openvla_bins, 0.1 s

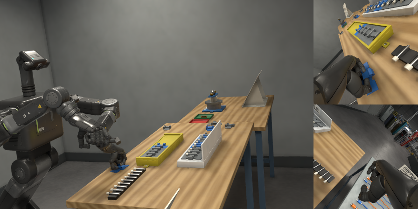R -213 156 1224, 11 98 18, 98 -7 -21, 21, tips 17 22 106, 17 73 107, 6 44 74, -10 40 66, -22 39 60. L -176 304 1680, 11 98 18, -54 21 -81, 9, tips 17 -28 107, 18 -61 108, 6 -43 74, -10 -40 66, -22 -39 59. Base. Camera 580, -11 -98 -18

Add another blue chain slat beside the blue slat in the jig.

128 128 128 128 128 128 58 128 128 128 128 128 128 128 128 128 128 128 128 128 128 128 128 128 128 128 128 128 19 128 126 127 128 128 127 128 128 127 128 128 128 128 128 128 128 128 128
